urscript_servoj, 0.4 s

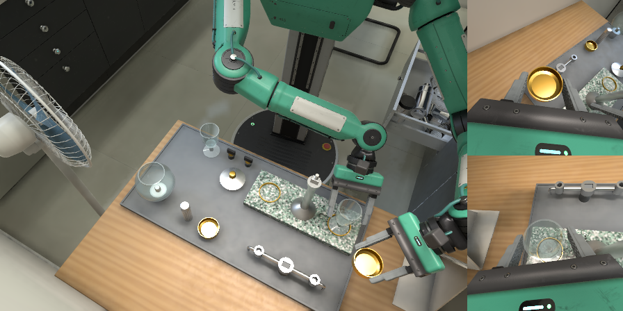R joints 73 -16 -98 70 -152 78 90, 618 265 118, 73 9 -68, 13 -99 0, 75. L joints 48 40 -27 78 -97 72 -41, 758 307 223, 44 -63 -64, -82 -58 1, 58. Torso joints 716. Base. Camera 1035 119 925, -50 -20 -84, -36 93 0
servoj([1.2760, -0.2788, -1.7154, 1.2218, -2.6577, 1.3543, 1.5741]) # right
rq_move(82) # right
servoj([0.8448, 0.6949, -0.4757, 1.3587, -1.6905, 1.2553, -0.7134]) # left
rq_move(120) # left
set_torso([0.716])
set_base([0.000, 0.000, 0.0000])

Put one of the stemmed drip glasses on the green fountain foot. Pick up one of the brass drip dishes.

servoj([1.3356, -0.2624, -1.6593, 1.2789, -2.6034, 1.4042, 1.5335]) # right
rq_move(134) # left
set_base([0.000, 0.000, 0.0001])
